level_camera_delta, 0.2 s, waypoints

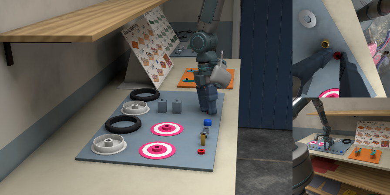R 211 512 1238, 8 98 -20, 45 -21 -87, 26. Base. Camera 536, -2 34 94, 100 5 0

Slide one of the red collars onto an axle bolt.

R501505500499500500491 B500500500
